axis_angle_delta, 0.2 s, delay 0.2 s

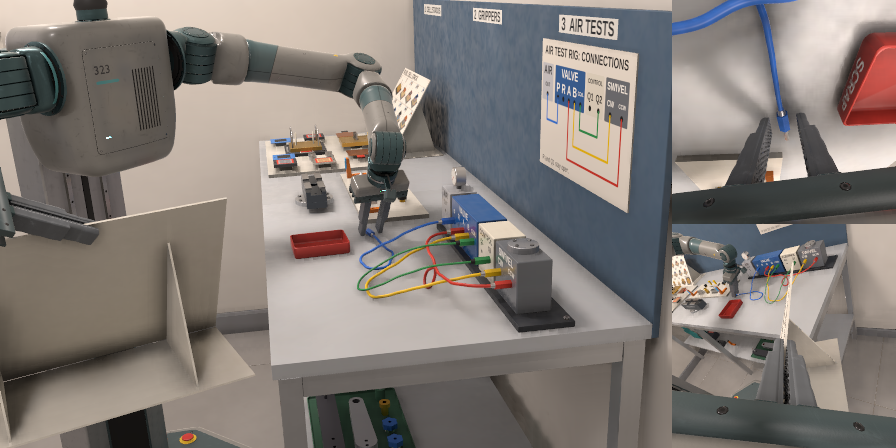R 524 -424 1162, 14 86 -49, 76 -41 -50, 3. L 404 448 881, -40 30 -86, -61 -79 1, 34. Base. Camera 1332 -977 1450, -56 77 -31, 82 57 -6

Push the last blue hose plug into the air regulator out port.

right position: 0.0 0.0 0.1; rotation: 0.63 0.77 -0.01 0.3; gripper: 0.0
left position: 0.0 0.0 -0.5; rotation: -0.25 -0.95 -0.20 0.3
base: 0.0 0.0 0.0
